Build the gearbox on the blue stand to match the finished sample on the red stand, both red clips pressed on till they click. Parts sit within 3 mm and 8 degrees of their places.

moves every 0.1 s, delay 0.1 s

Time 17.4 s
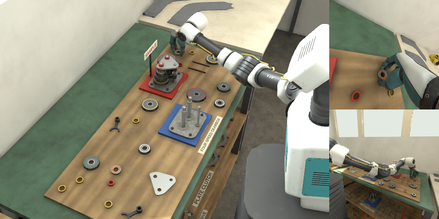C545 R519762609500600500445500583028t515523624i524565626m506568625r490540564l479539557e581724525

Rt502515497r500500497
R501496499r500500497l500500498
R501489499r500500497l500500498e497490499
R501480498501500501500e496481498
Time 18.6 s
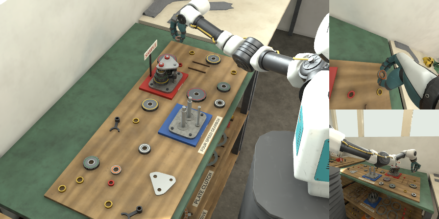C545 R518740609499600500445499583028t515523624i524564626m506567625r490542557l478542551e577699522

R502476498e492466497
R502480498e491465496
R502486498e491468496
R501493497500500499500e493480498
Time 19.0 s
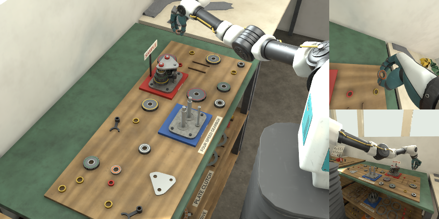C545 R519733609499600501445499583028t515523624i524564626m506567625r490542556l478542551e575686520

R502498497
hold
hold
hold
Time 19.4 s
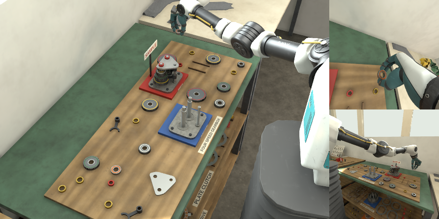C545 R518733609500600500445500583028t515523624i524564626m506567625r490542556l478542551e574685520

R502496497
R501496493
R499494487500498501500
R496492478500496501500
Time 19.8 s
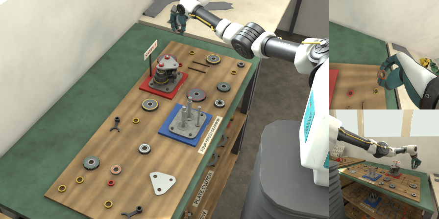C545 R518733607500600500444500583028t515523624i524564626m506567625r490542556l478542551e576689520

R493489468500494500500
R490487457500492500500
R488485447500489500500
R488485440499488500500i499491498m500493497
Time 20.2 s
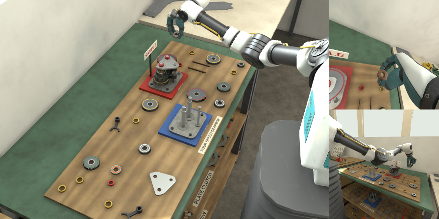C545 R514729592500600501435499576028t515523624i524564626m506567625r490542556l478542551e587699519

R489484437499487500500
R491486437499487500500
R495489438499487500500
R498493437498487500500
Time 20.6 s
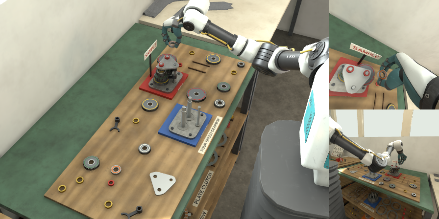C545 R510724567500600501423499564028t515523624i525564626m506567625r490542556l478542551e596706517

R502496436499487500500
R505499436499487500500
R509501437499487500500
R513501437499486500500
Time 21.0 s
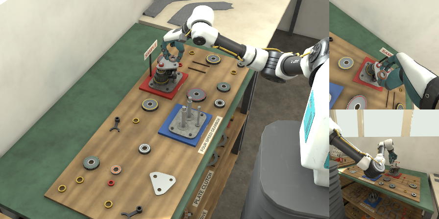C545 R511724541500600501413499549028t515523624i525564626m506567625r490542556l478542551e603712514

R517502438499486500500
R519504439499487500500
R521505440499487500500
R521504445499488500500
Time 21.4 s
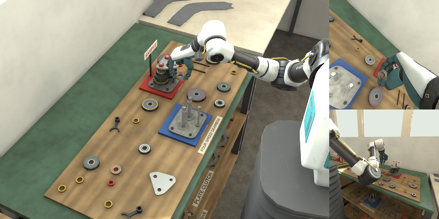C545 R519726517499600501405499532028t515523624i525564626m506567625r490542556l478542551e612719508

R518504454499490499500
R513504465499493499500
R508505478500496500500
R504505488500497500500
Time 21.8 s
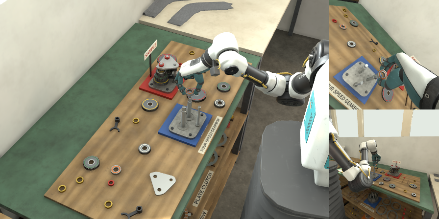C545 R525728502499600500402499522028t515523624i525564626m506567625r490542556l478542551e614726497

R502502494
hold
hold
hold
hold
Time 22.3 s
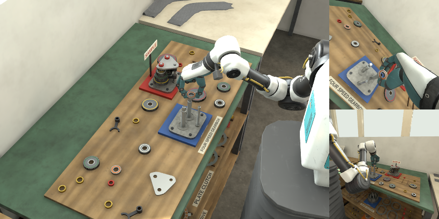C545 R525729501499600500402499520028t515523624i525564626m506567625r490542556l478542551e615727496

hold
hold
hold
R499499499
R498500499
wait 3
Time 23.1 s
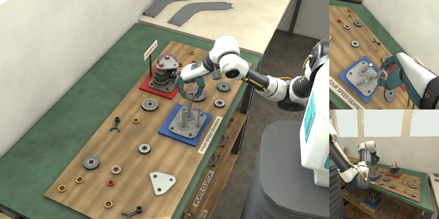C545 R525730501499600500402500520028t515523624i525564626m506567625r490542556l478542551e614727496

R499500500
R498502501501500499500
R498506501
R499509499
R500511499
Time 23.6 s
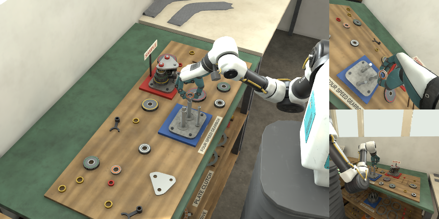C545 R524732502500600500402500520028t515523624i525564626m506567625r490542556l478542551e614729494

R500512498
R500512499
R500514498
R500522499t501516496i499493498
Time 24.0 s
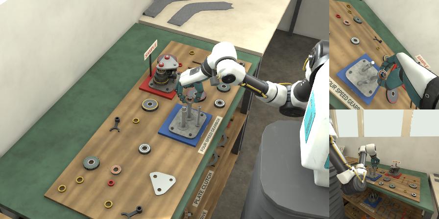C545 R524737502500600500402500520028t516523625i524563626m506566624r490542556l478542551e616730490

R499529499
R499532499
R500531499
R500522499
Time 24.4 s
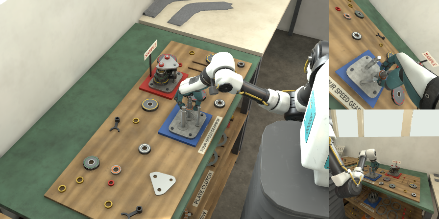C545 R524749502501600500402501520028t515522624i525563626m506566624r490542556l478542551e620733483

R500513499
hold
hold
hold
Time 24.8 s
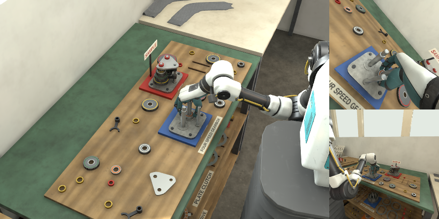C545 R524755502500600500402500520028t516523624i525563626m506567624r490542556l478542551e621734482

hold
Rt501512498i499495499m500495499
Rt500504500i500498500m500498500
Rt500499500i500501500m500501500
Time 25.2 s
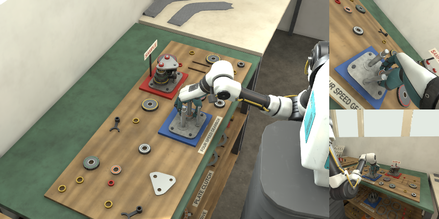C545 R524754502500600500402500520029t515522625i525564626m506567625r490542556l478542551e621734482

R499499499t500497500i500503500m500503500
Rt500495499i500505499m500505499
Rt500493499i499513499m500508500r500500503l500499501
Rt500498500i499510500m500506501r500499504l501498505
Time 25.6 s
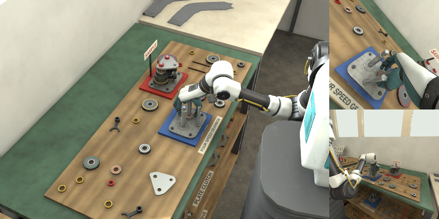C545 R524755502500600500402500520040t515517624i525570626m506572624r490542557l478541552e621734481

Rt500501500i499506500m500503501r500500505l500499504
R500497499r500499504l500499503
R500490499r500500503l500500502
R500481499
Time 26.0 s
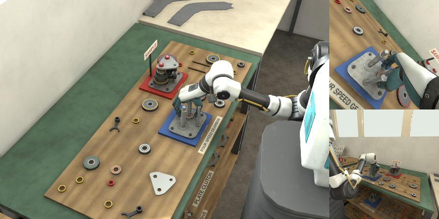C545 R524753502500600500402500520044t515517624i524576626m506576625r490541562l478540556e621734482

R500468499r500500502l500500502
R500456498r500500502
R498443497500499500500l500500502
R494440494499497500500r500499501l501500501
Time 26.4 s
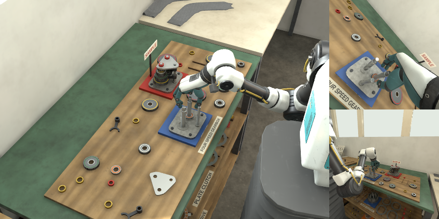C545 R524737502500600501402500520044t515518624i524576626m506575625r490542565l478540558e615730490

R482456483500491500500r500499501
R470478472500485499500l501499501
R461494462500481499500
R456501458500478500500
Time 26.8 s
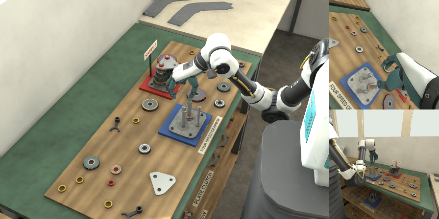C545 R514726492500600500400500502044t515518624i524576626m506575625r490540566l479539560e592732478

R454508456500476500500
R455514457500476500500
R456518457500476501500
R456521457500477501500
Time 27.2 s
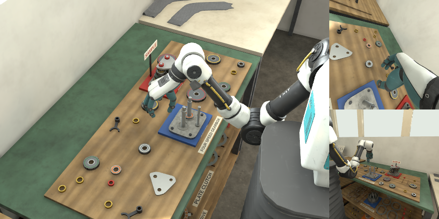C545 R495731475501600500405501468044t515518624i524576626m506575625r490540566l479539560e574729458

R456523458500477501500
R456525458500477501500
R458527459500478501500
R458528460500479501500
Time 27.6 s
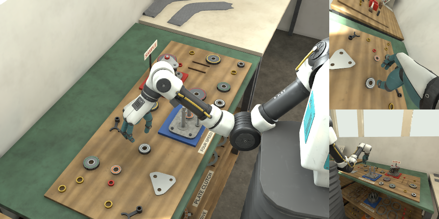C545 R476742458501600500420501439044t515518624i524576626m506576625r490540566l479539560e562721449

R462527464500480501500
R469522470499484501500
R478516478499488501500
R485510485500492501500
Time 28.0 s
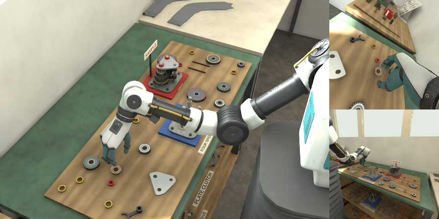C545 R463751446501600499438500422044t515518624i524576626m506576625r490540566l479539560e551710448

R492506493500496501500
R497502497
hold
hold
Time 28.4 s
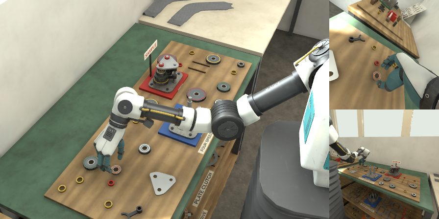C545 R460753444500600499441500420044t515518624i524576626m506575625r490540566l479539560e549707448

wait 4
R502498500
hold
hold
hold
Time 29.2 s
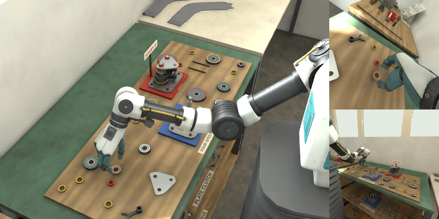C545 R460753444500600499440500420044t515518624i524576626m506575625r490540566l479539560e549708448

R503502499t500497500i500503500m500503500
R505507499501500501500
R504513499
R502515499m500501500
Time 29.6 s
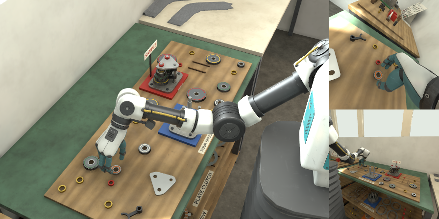C545 R462756444500600500440500420049t515515624i524579626m506578625r490540566l479539560e550710448

R501513500
R501510499
R500506499
R501503499
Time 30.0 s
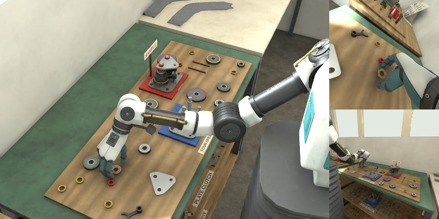C545 R462761444500600500440500420049t515515624i524579626m506579625r490540566l479539560e550710448

hold
R501499499
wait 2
Rt500505500i500495500m500495500
hold
Rt500505500i500494500m500495500
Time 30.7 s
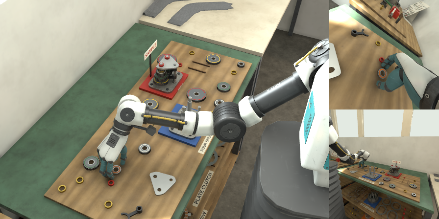C545 R461762444499600500440500420043t515518624i524577626m506575625r490540566l479539560e551710448

R501499499t500504500i500494500m500495500
Ri500494500m500495500
Rt500503500i500493499m500495500
Rt500503500i499493499m500495500
